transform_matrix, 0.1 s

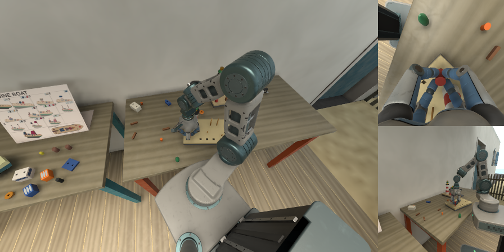R 346 -119 89, 0 0 -100, 82 -58 0, 19, tips 0 -19 157, 17 0 158, 0 19 157, -21 0 157. Base. Head -35 54. Camera -1 121 753, 48 -34 -81, -58 -82 0
matrix: 0.579 0.815 0.003 0.346 0.815 -0.579 -0.001 -0.119 0.001 0.003 -1.000 0.089; gripper: 0.019; thumb: 0.000 -0.019 0.157; index: 0.017 0.000 0.158; middle: 0.000 0.019 0.157; ring: -0.021 0.000 0.157
base: 0.000 0.000 0.000
head: -0.616 0.948

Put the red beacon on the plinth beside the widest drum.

matrix: 0.579 0.815 0.003 0.347 0.815 -0.579 -0.001 -0.118 0.001 0.003 -1.000 0.084; gripper: 0.004; thumb: 0.000 -0.011 0.153; index: 0.001 0.000 0.150; middle: 0.000 0.005 0.150; ring: -0.005 0.000 0.150
